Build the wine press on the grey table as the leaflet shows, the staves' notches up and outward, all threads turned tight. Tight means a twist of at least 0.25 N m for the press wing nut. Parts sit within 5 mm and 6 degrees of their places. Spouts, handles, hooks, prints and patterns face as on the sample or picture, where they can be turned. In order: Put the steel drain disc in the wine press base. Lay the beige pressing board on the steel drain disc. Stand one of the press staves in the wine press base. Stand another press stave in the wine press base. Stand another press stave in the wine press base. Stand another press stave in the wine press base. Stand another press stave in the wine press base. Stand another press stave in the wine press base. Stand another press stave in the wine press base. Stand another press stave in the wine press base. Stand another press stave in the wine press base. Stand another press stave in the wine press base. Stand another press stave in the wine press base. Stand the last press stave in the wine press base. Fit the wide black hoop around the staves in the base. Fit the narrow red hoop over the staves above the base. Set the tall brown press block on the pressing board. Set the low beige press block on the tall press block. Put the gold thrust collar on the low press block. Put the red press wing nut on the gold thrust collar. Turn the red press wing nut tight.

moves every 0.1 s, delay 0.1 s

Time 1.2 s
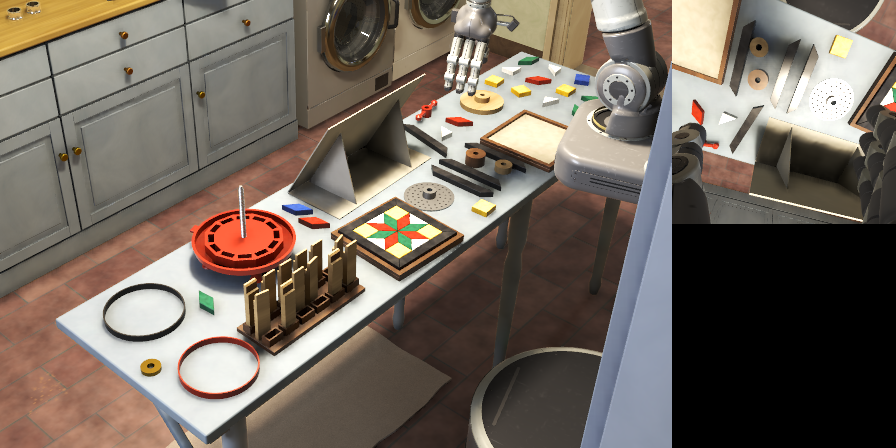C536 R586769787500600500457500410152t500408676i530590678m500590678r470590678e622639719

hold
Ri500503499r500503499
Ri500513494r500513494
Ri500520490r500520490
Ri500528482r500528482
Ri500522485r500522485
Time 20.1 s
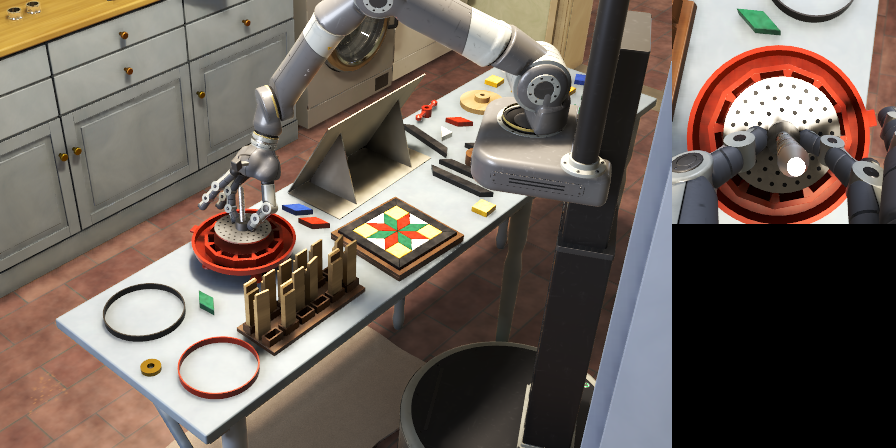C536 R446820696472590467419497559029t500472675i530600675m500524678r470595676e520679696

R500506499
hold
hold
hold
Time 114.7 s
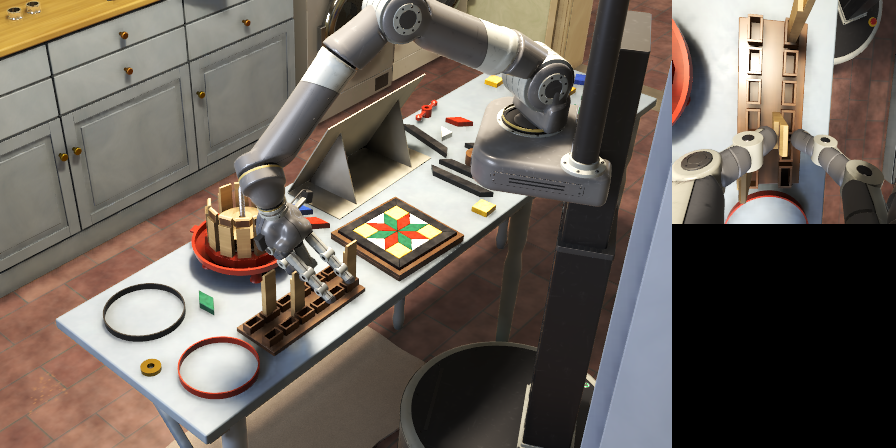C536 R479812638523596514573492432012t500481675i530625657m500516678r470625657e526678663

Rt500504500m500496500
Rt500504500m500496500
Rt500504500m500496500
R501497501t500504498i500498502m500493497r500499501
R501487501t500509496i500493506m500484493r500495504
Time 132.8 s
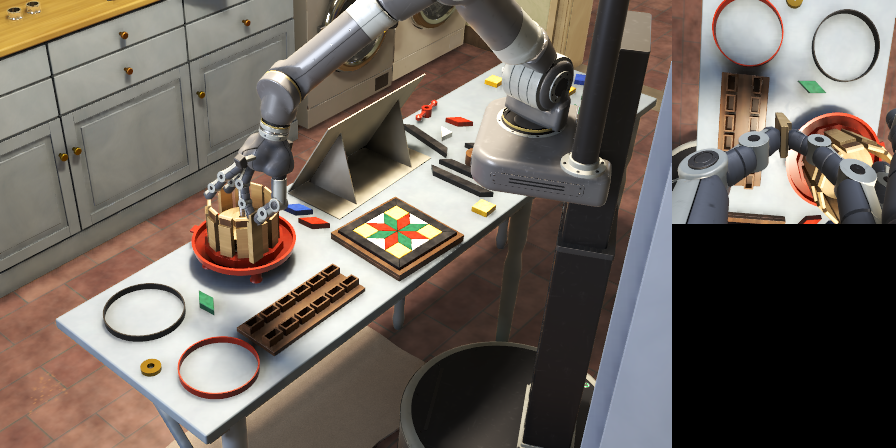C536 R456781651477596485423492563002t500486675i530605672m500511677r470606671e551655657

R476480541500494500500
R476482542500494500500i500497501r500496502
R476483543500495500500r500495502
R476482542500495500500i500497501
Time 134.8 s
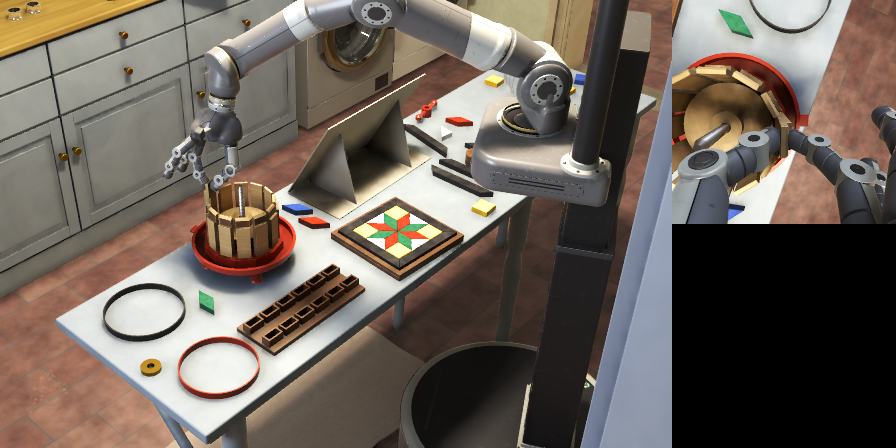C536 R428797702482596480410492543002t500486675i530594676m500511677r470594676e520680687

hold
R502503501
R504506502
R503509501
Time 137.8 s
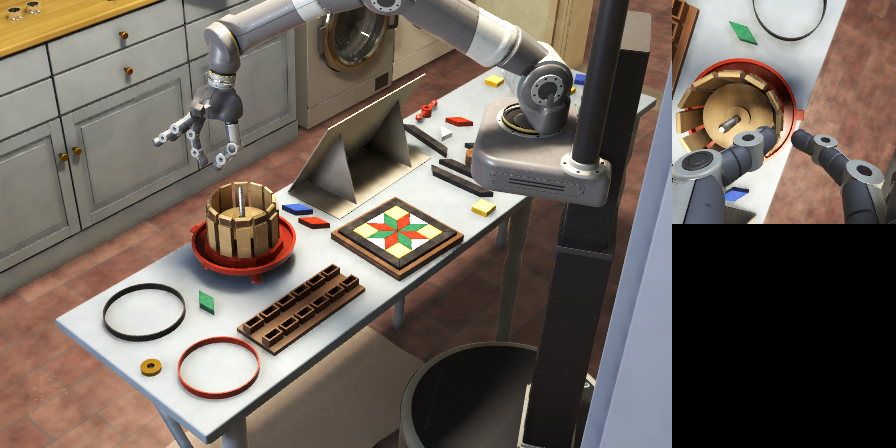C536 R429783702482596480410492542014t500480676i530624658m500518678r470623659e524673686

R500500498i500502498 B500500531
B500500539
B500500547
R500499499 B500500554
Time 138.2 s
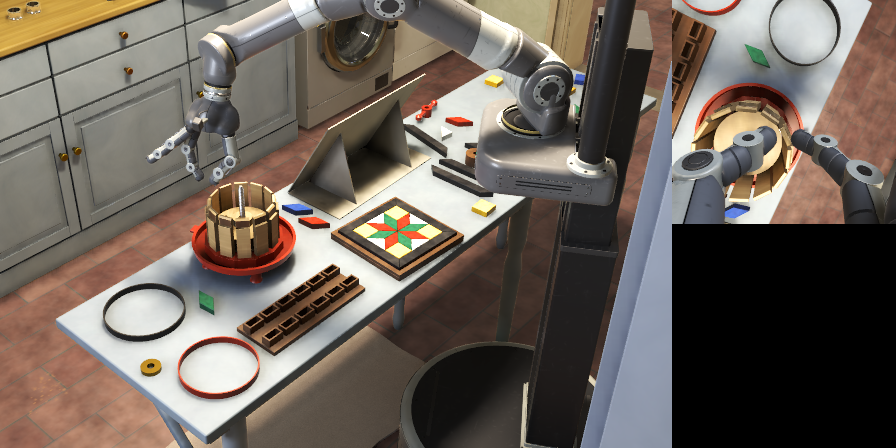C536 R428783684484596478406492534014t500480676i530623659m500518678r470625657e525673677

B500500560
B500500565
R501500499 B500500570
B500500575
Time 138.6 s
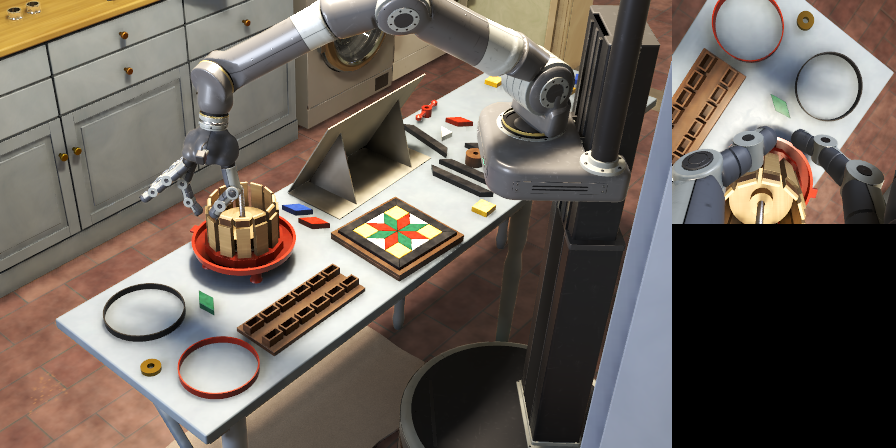C536 R432783650488596476402492517014t500480676i530623659m500518678r470625657e529673660

B500500577
B500500579
B500500580
B500500580
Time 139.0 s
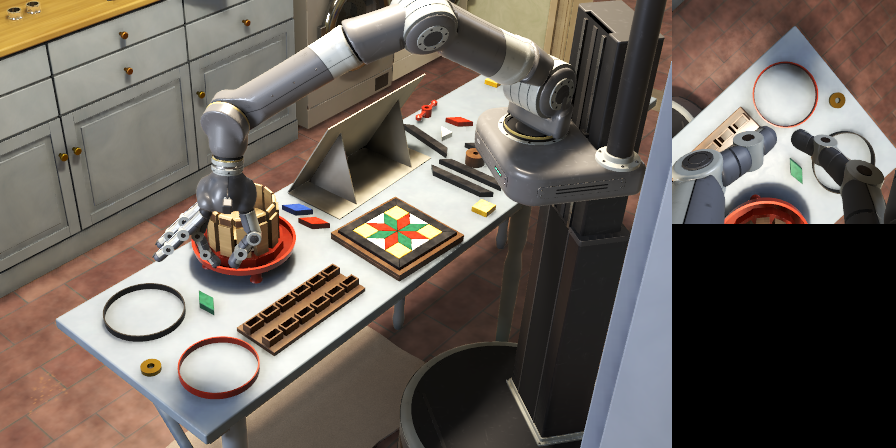C536 R447783606494596474401492493014t500480676i530623659m500518678r470625657e539673640

B500500579
B500500577
B500500574
B500500569
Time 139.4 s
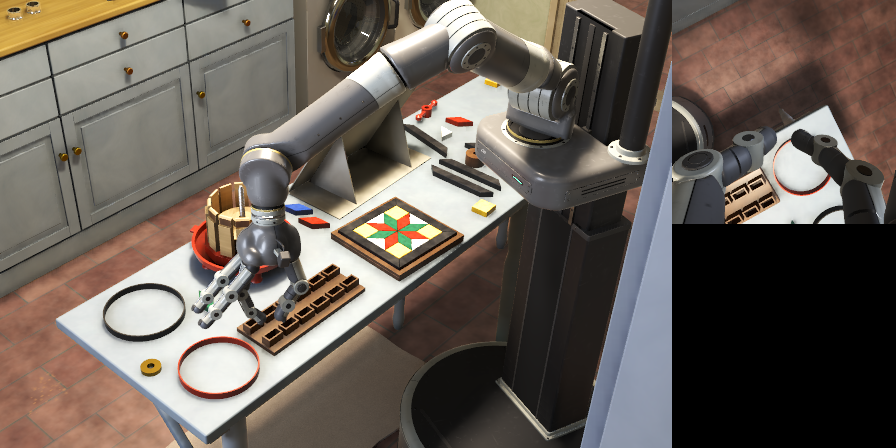C536 R473783567501596473405492469014t500480676i530623659m500518678r470625657e553673622

B500500564
B500500559
B500500552
R499500501 B500500545
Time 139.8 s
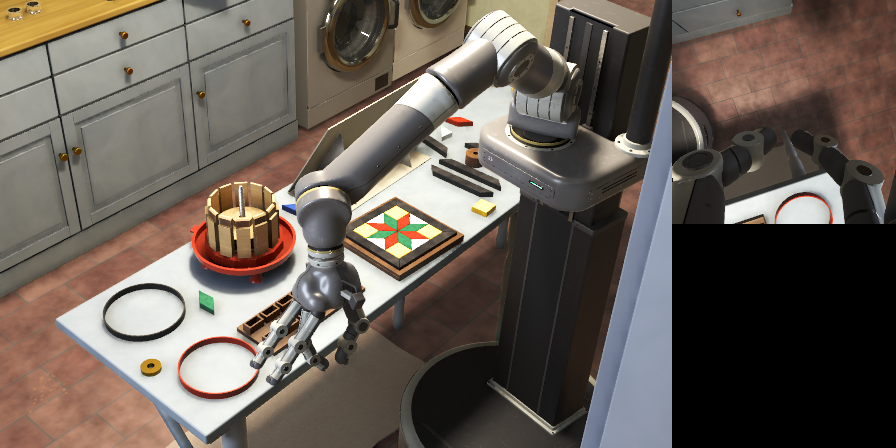C536 R500783540506596474413492451014t500480676i530623659m500518678r470625657e568673610

B500500536
B500500528
R499500501 B500500520
B500500511
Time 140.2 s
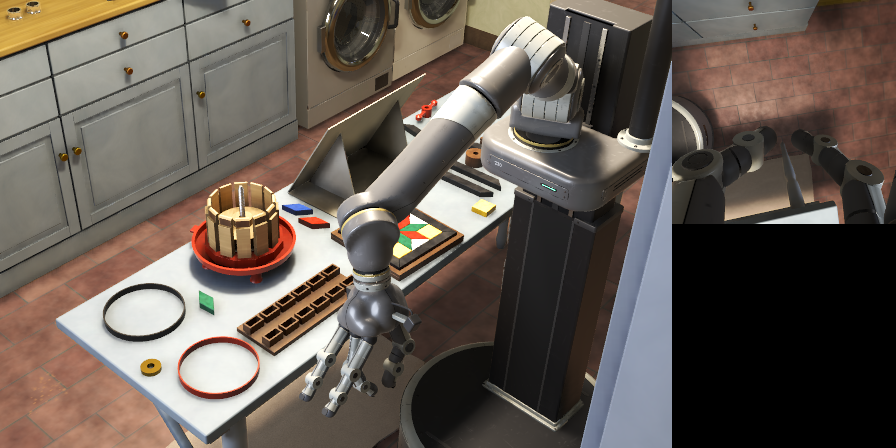C536 R518783528509596475420492441014t500480676i530623659m500518678r470625657e578673604

R498499501 B503500503
B512500499
B526500499
B539500500
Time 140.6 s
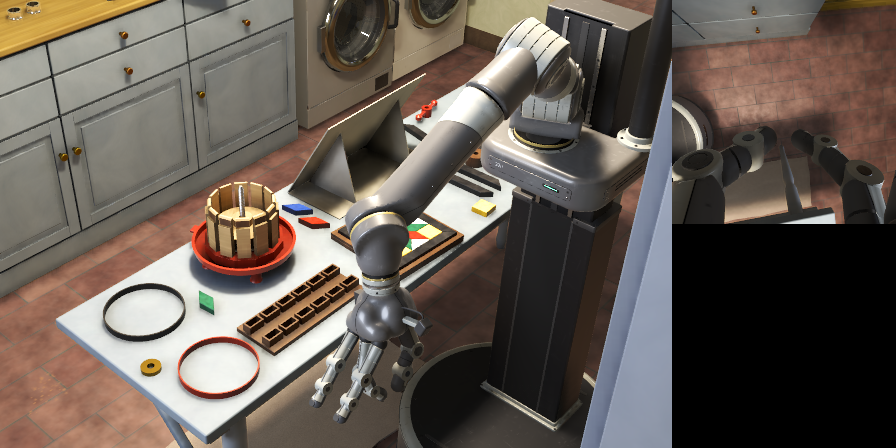C536 R520783525509596475421492439014t500480676i530623659m500518678r470625657e578672602

B549500500
B556500499
B559500499
B557500500
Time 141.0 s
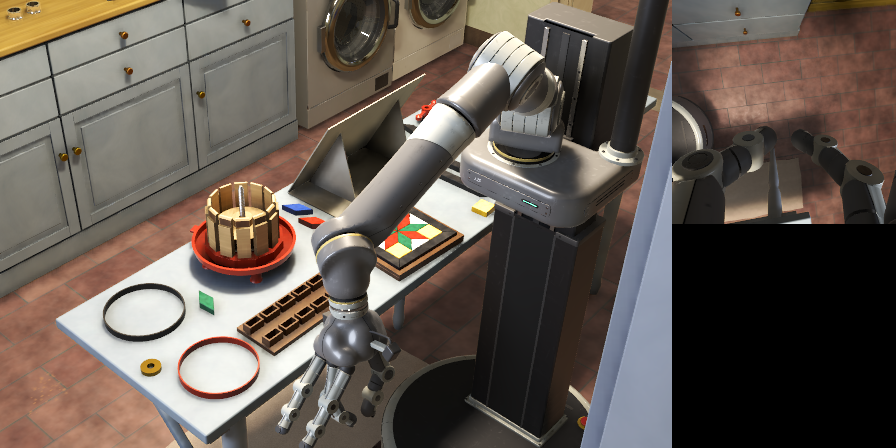C536 R505783510509596475421492440014t500480676i530623659m500518678r470625657e563673587

B552500500
B544500500
R501499501 B533500500
B519500500
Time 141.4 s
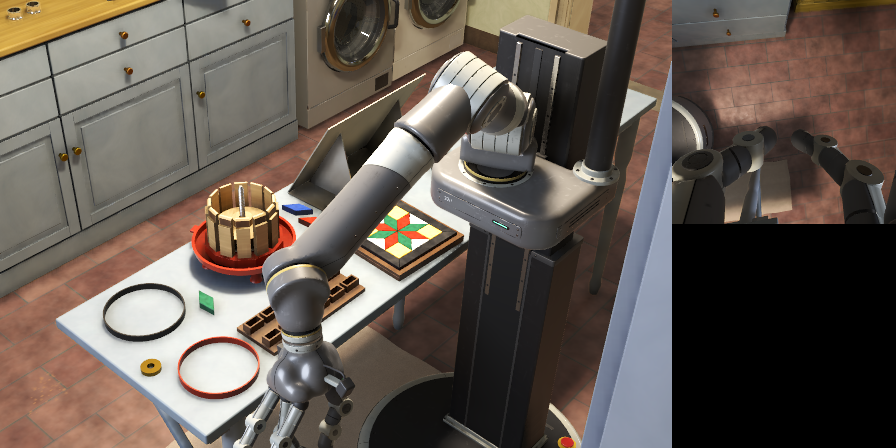C536 R489783493510596475421492439014t500480676i530623659m500518678r470625657e547673570

B506500499
B500500493
B499500484
B499500475
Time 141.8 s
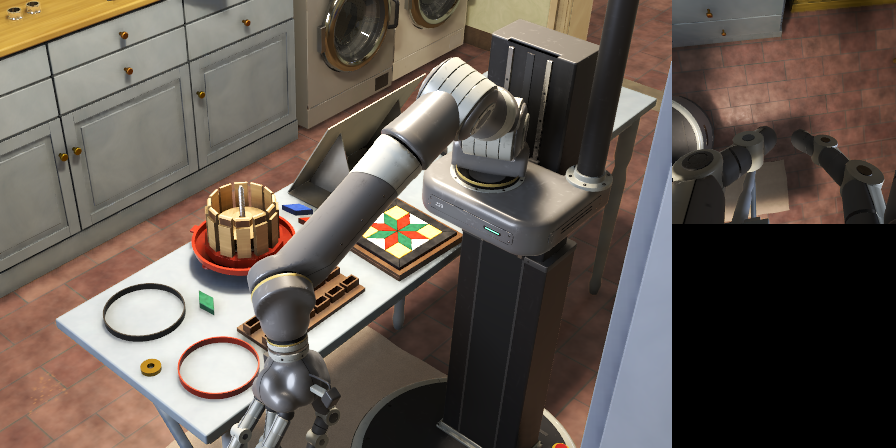C536 R485783490509596475420492440014t500480676i530623659m500518678r470625657e543673567

R498501500 B500500466
R499499501 B500500458
B500500451
R499500501 B500500444
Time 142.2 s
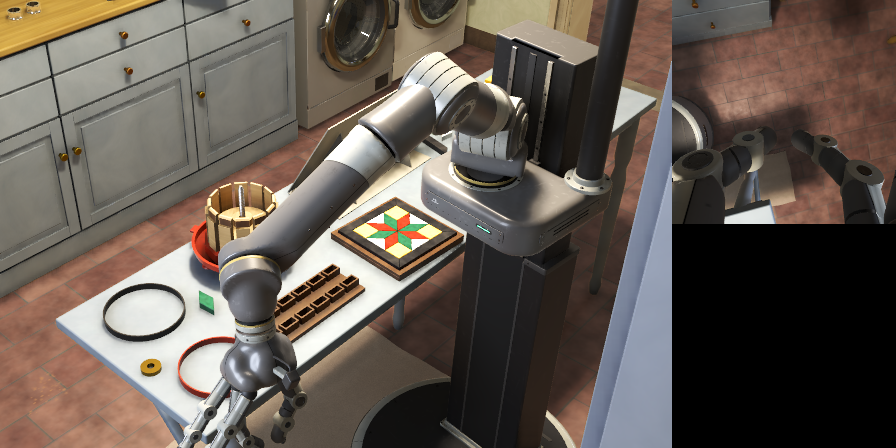C536 R469783501507596474415492448014t500480676i530623659m500518678r470625657e535673572

B500500437
R499500501 B500500432
B500500428
B500500425
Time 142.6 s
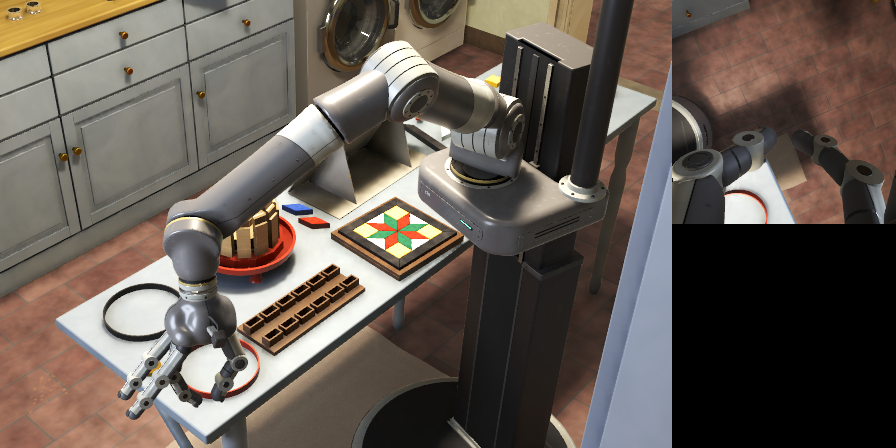C536 R438783530501596473406492468014t500480676i530623659m500518678r470625657e517673586

R500500501500501500500 B500500422
B500500420
B500500420
B500500421
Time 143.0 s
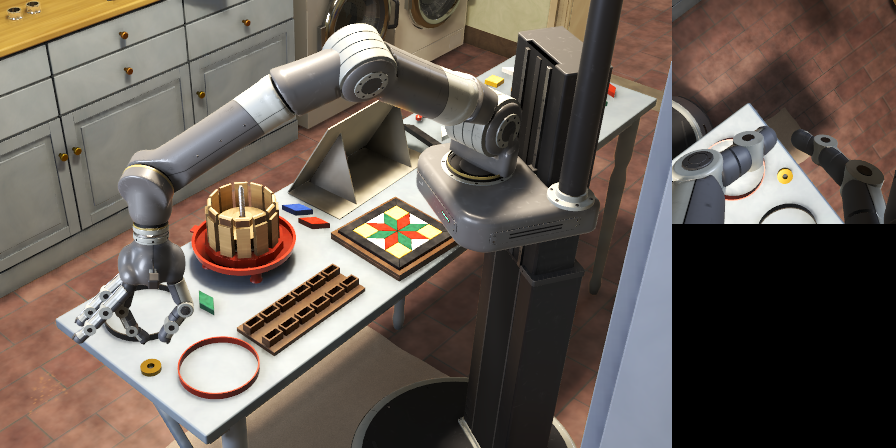C536 R416783563495596474401492489014t500480676i530623659m500518678r470625657e506673600

B500500422
B500500425
B500500429
B500500434
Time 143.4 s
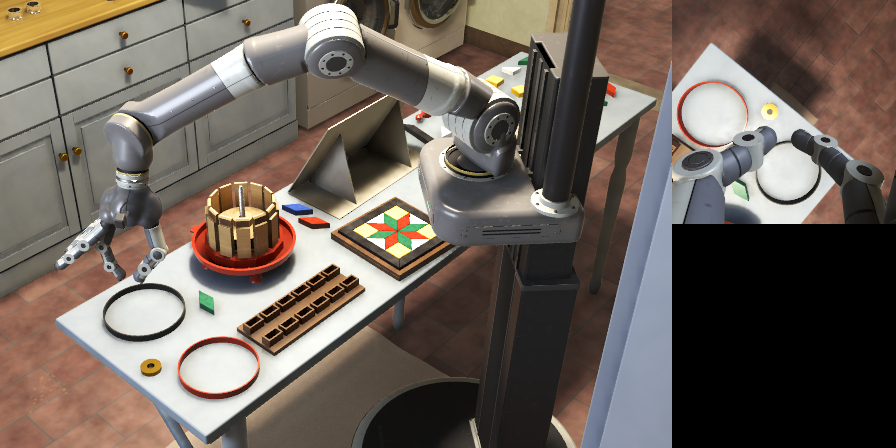C536 R398783611488596476402492516014t500480676i530623659m500518678r470625657e494673625

B500500440
R500500499 B500500446
B500500453
R501500499 B500500461
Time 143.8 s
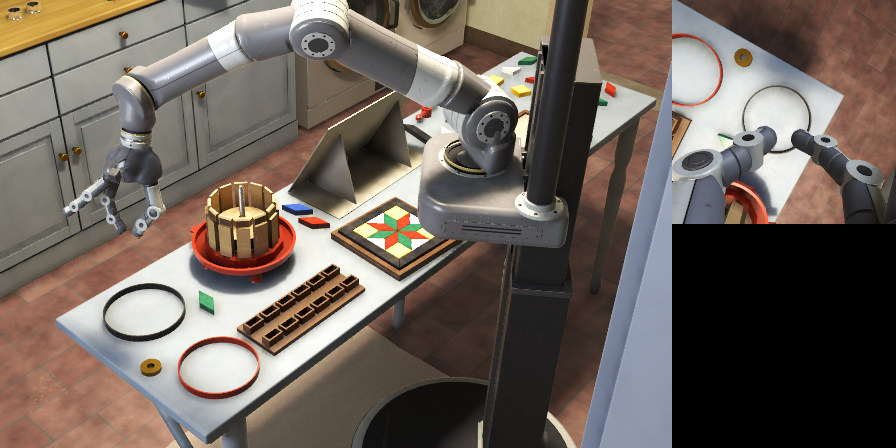C536 R394783642485596478406492532014t500480676i530623659m500518678r470625657e491673638

B500500470
R500499498 B500500479
B500500487
R500500498500499500500
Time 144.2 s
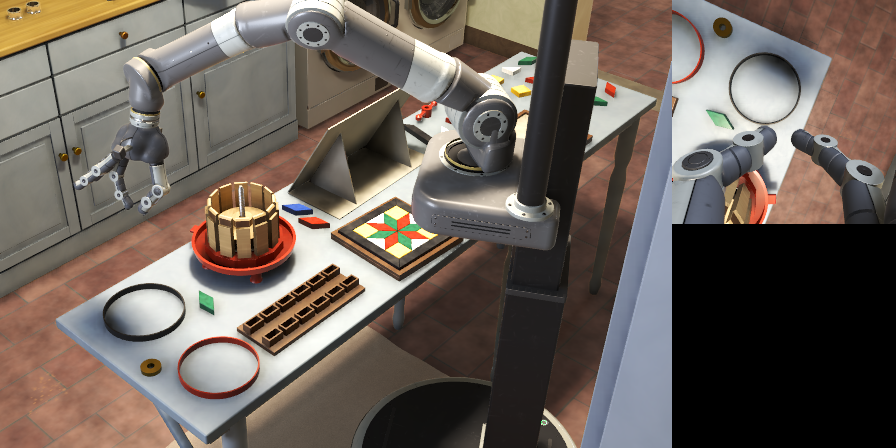C536 R394783660483596480409492541014t500480676i530623659m500518678r470625657e490673647

hold
R500500500
hold
hold
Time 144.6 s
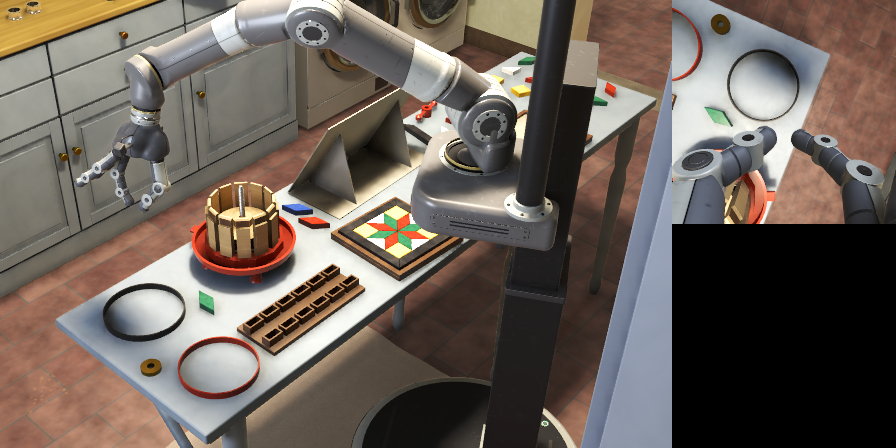C536 R394783662483596480409492541014t500480676i530623659m500518678r470625657e490673648

R500507494502500499500t500498500m500502500
R500517488504500497500t500490500m500510500
R499531482506501495500t500482500m500518500
R499542479507501495500t500475500m500524500
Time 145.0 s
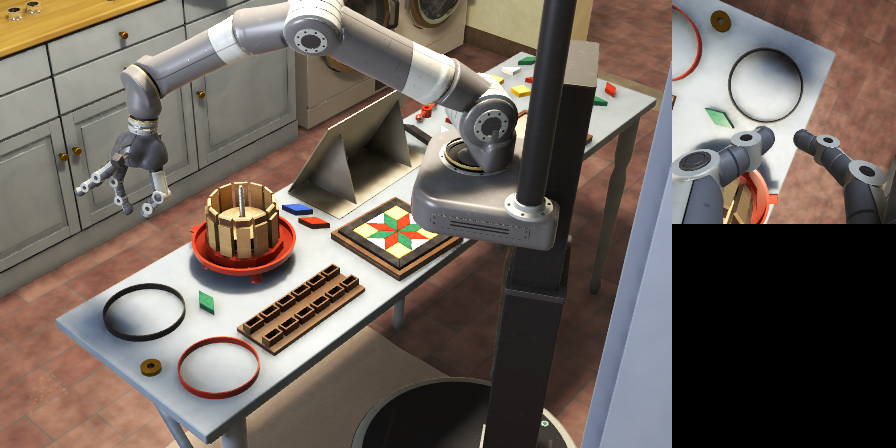C536 R394788658486598484409493541023t500476676i530623659m500522678r470625657e488675645

R500548478507501495500t500472500m500527500
R500548479506501495500t500471500m500528500
R500549481506501496500t500470500m500528500
R500549483506501496500t500469499m500528499
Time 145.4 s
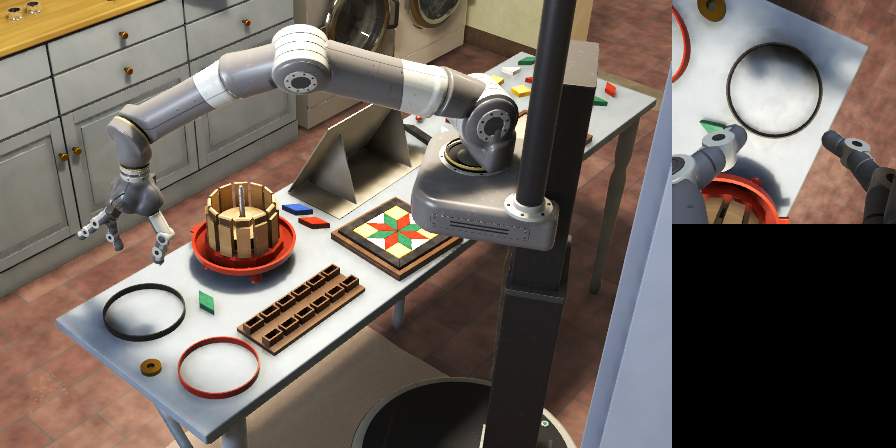C536 R394809649494600493409497542085t500446677i530623659m500554679r470625657e483690636

R500549485505501497500t500470499m500528499
R499547488503501498500t500478500m500521500e494541488
R500537492502500499500t500486500m500515500e495533492
R500524497501500500500t500494500m500506500
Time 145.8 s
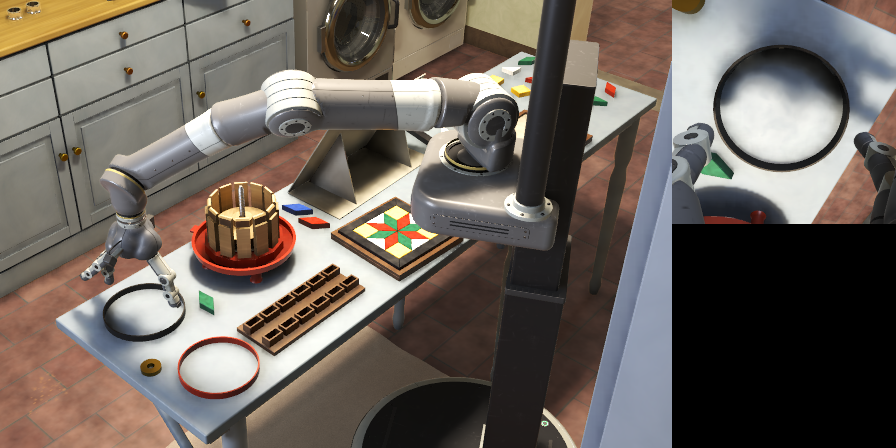C536 R394831643499600500410499543150t500413677i530623659m500587678r470624657e478709629

R500511500t500495499
Rt500497499
hold
hold
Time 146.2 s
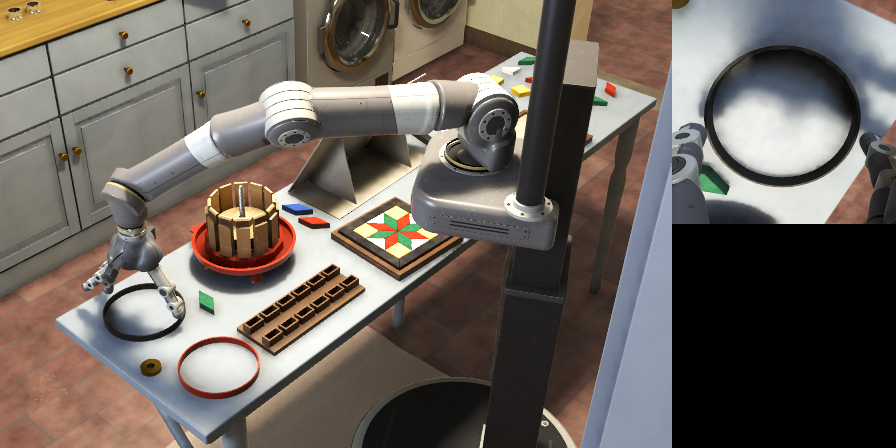C536 R394835643499600501410499543152t500408676i530623659m500590678r470624657e477714629

R500500500
hold
Rt500498499m500502499
Rt500491495i500501499m500509495r500499501
Rt500482488i500498500m500519489r500496502
Rt500477483i500501498m500522486r500495503
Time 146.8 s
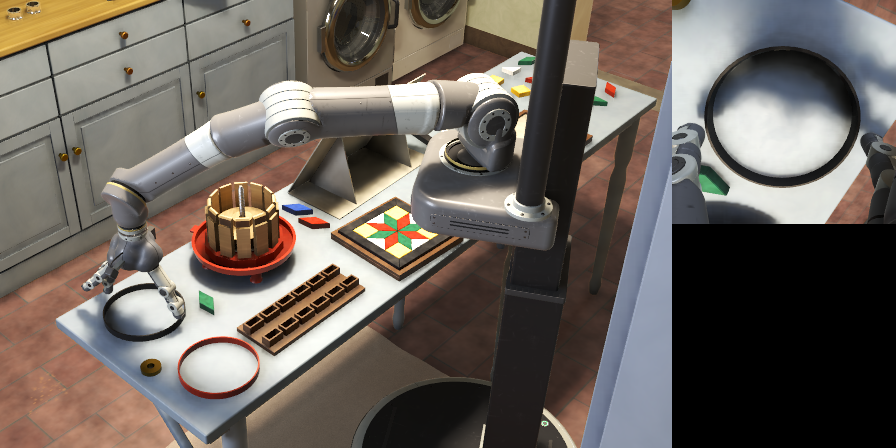C536 R394835643499600501410499543152t500405675i530623659m500593677r470624657e478714629

Rt500479484i500498500m500520486r500496502
Ri500499498
Rt500493494i500499498r500499500
Ri500502496m500503498
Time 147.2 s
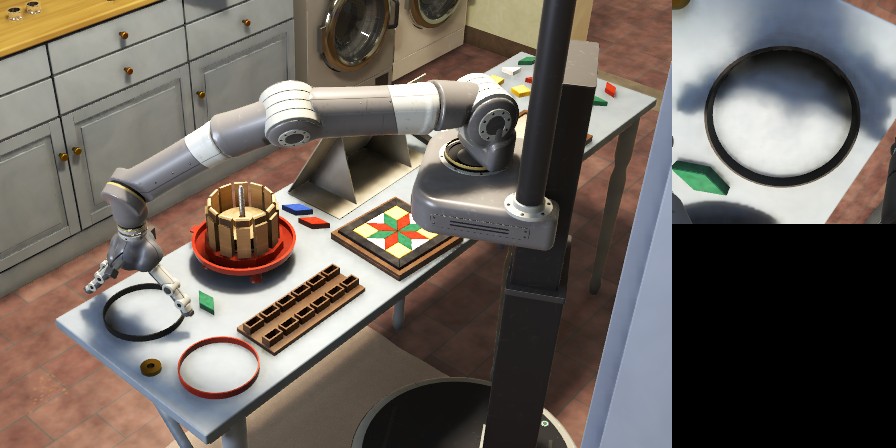C536 R394835643499600501410499543152t500383659i530617664m500616662r470619660e478714629

Ri500503497
Rt500507506i500496501m500494503r500494503
R500501500t500507506m500494503
R500505500t500507506m500494503
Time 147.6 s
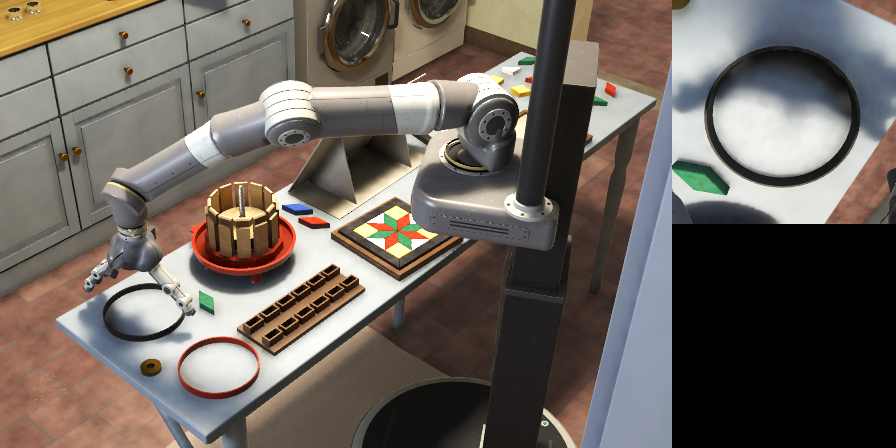C536 R394835643499600501410499543152t500381657i530617661m500618661r470617661e477714629

R500513501t500505504i500495503m500495503r500495503
R500517501i500498501m500498501r500499501
R500517501i500497502m500497502r500497501
R500511500t500504502r500499500
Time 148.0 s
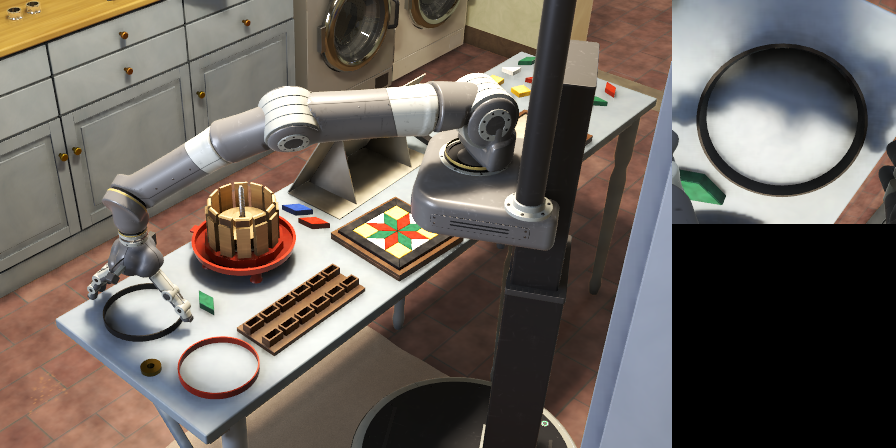C536 R394840643499600501410499543152t500388663i530610664m500610664r470611664e477718630

Rt500508505i500496503m500496503r500497502
Rt500501501i500501500m500501500r500500501
Rt500503502i500499500m500499500r500498501
Rt500496497i500501499m500501499r500500501
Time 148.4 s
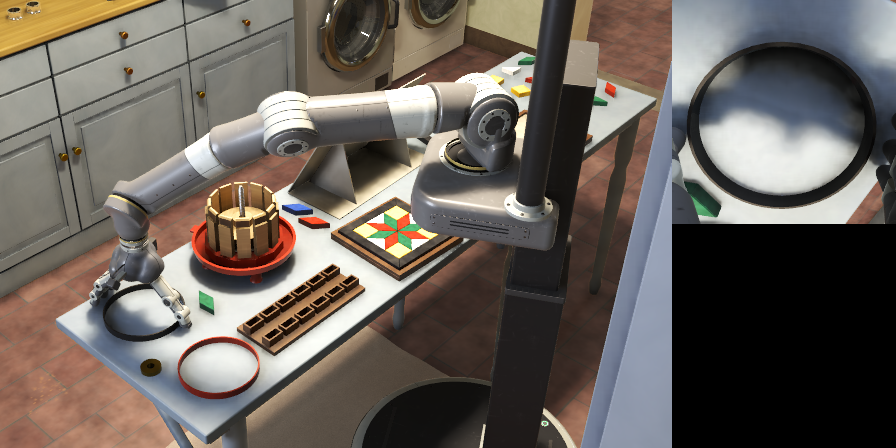C536 R394843643499600501410499543152t500392666i530608666m500609666r470609666e476720630

Rt500505504i500492506m500492506r500492506
Rt500508506i500491507m500490507r500489508
R500500500i500490508m500490508r500487509
Rt500510507i500489507m500489507r500488508
Rt500498499i500490506m500491506r500495503
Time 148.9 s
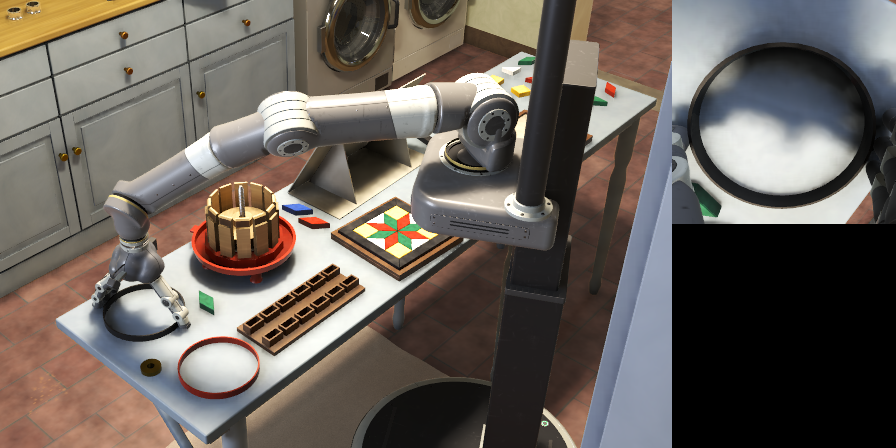C536 R394843643499600501410499543152t500397670i530601672m500600672r470600673e477720630

Ri500495503m500500499r500494503
Rt500501500i500500501m500498501r500497501
Rt500516508i500498501m500494503r500493503
Rt500528512i500491503m500487506r500487505
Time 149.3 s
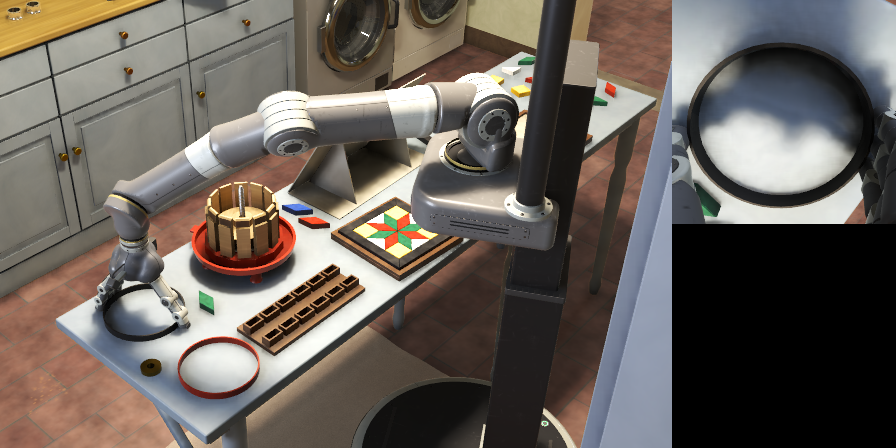C536 R393843643498600501410498543152t500396669i530594676m500598674r470594676e477720630

Rt500536513i500484505m500481507r500481506
hold
hold
Rm500481507
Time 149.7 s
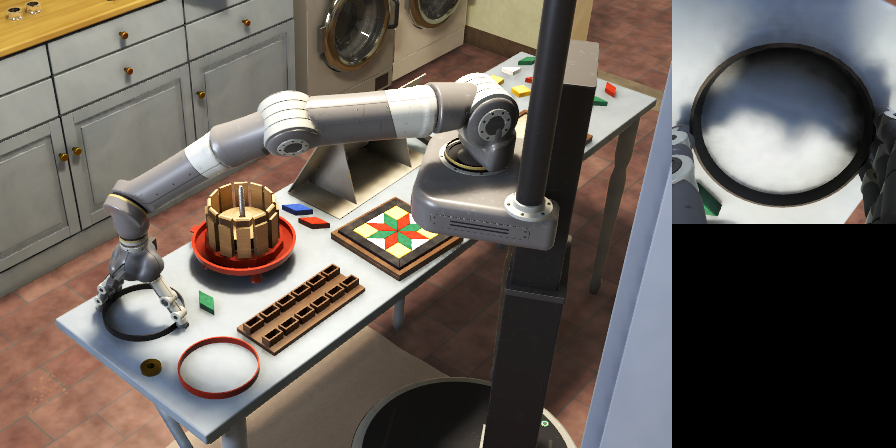C536 R394842643499600500410499543152t500400672i530593677m500597675r470593677e476720630

hold
hold
R500490500
R500477500
R501461501t500532511i500487504
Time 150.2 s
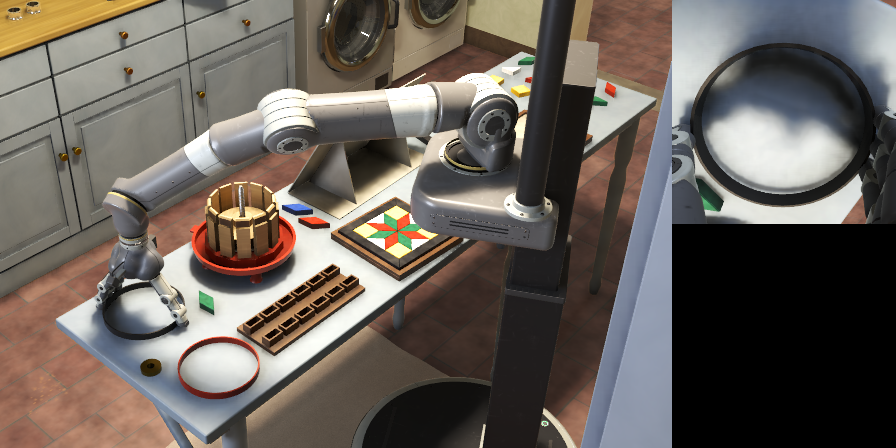C536 R393840643499600500410499543152t500401672i530593677m500597674r470593677e477719630

R504451503500501500500
R506448507500503500500t500530511i500488504m500482507r500483506
R510449512500505499500
R516452516500506499500t500527510i500490504m500483506r500484506
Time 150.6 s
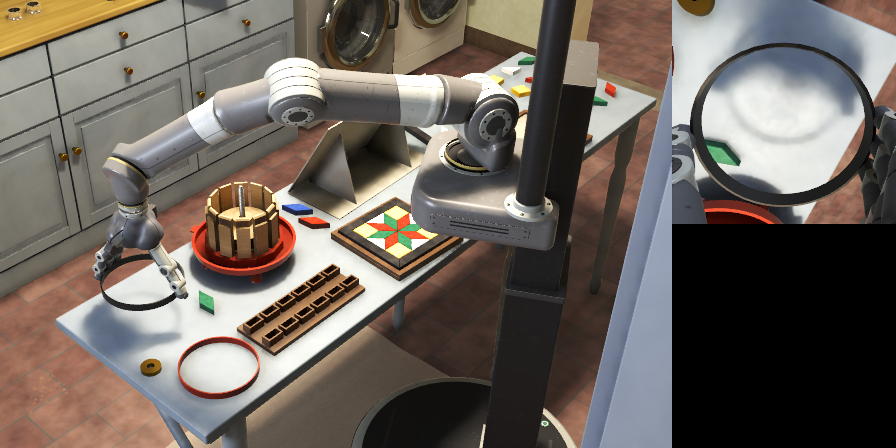C536 R396819645498600500411498546152t500400672i530592676m500597674r470593677e480702629

R520456520500508499500t500524509i500491503m500485506r500486505e516462497
R525461525500510499500t500523509i500492503m500486506r500487505
R528466529500511499500t500527510i500489504m500483507r500484506
R532473533500512499500t500530511i500487505m500481507r500482506
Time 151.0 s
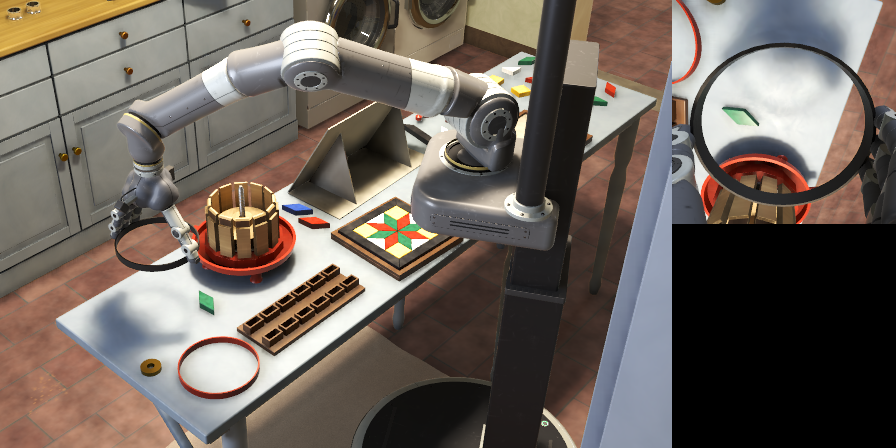C536 R405801654498600500418498557152t500400672i530593676m500598674r470593677e487685628

R534478535501513499500
R535481535500513499500
R535483536500514499500i500488504r500483506
R536484537500514499500
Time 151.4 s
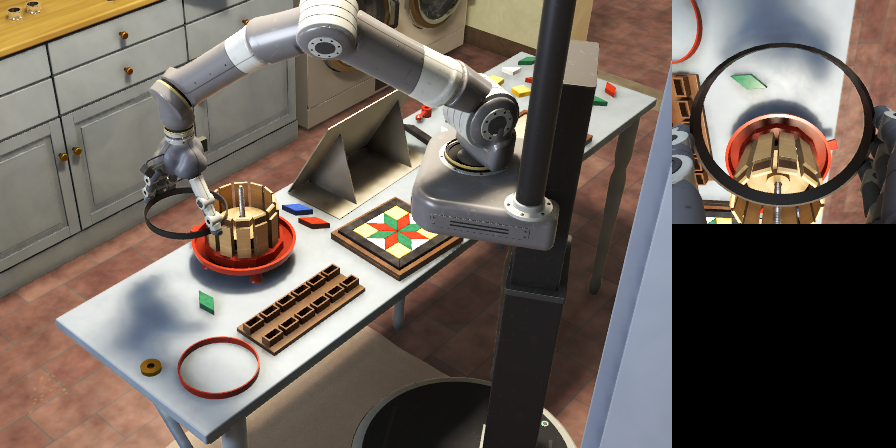C536 R420792669498600500431499572152t500400672i530592677m500597675r470593677e495670631

R536484536500514499500e514482507
R536484536500514499500t500528510i500490503m500483506r500484505
R535487534501513499500t500526510i500491503m500484506r500485505
R531499532501512499500t500525510i500492503m500485506r500486505
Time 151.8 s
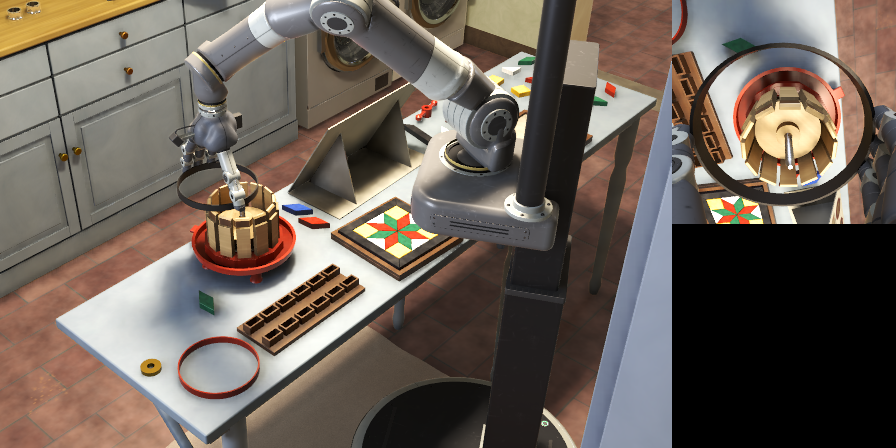C536 R436785685499600501448499585152t500400672i530592676m500597675r470593677e501661635

R526516527500510499500t500524509r500487505
R515533516500506499500
R504542505t500523509m500485506
R500536500
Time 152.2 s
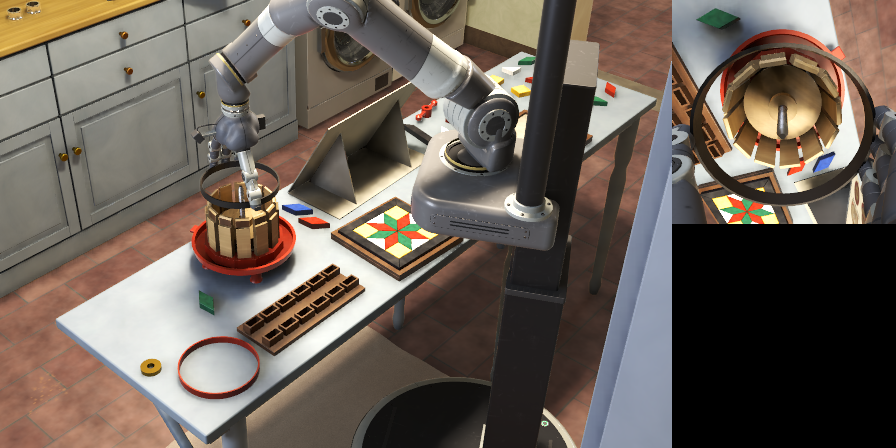C536 R445795695500600501459499591152t500400672i530593676m500597674r470593677e500661640

R500525500t500530511i500488505m500481507r500482506
R501512500t500532511i500487505m500480507r500481506
Ri500486505m500479507
hold
